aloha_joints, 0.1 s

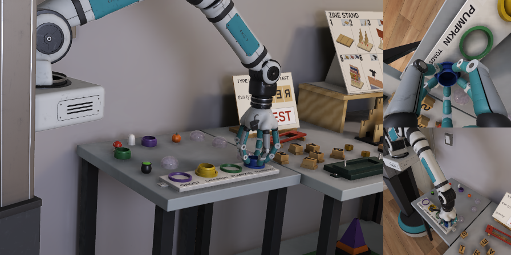R joints 20 57 77 0 46 -80, 662 -212 885, 0 0 -100, 50 87 0, 43, tips 0 -29 147, 28 -9 146, 18 25 146, -17 24 147, -27 -9 146. Torso joints 766. Base. Camera -825 -1129 1427, 76 59 -26, 63 -77 8
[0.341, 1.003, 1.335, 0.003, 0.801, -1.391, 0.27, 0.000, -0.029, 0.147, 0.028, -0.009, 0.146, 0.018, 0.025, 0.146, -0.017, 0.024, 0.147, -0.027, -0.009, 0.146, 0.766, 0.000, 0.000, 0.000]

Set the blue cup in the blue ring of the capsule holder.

[0.340, 1.003, 1.334, 0.002, 0.803, -1.390, 0.28, 0.000, -0.029, 0.147, 0.029, -0.009, 0.146, 0.018, 0.025, 0.146, -0.017, 0.025, 0.147, -0.028, -0.009, 0.146, 0.766, 0.000, 0.000, 0.000]
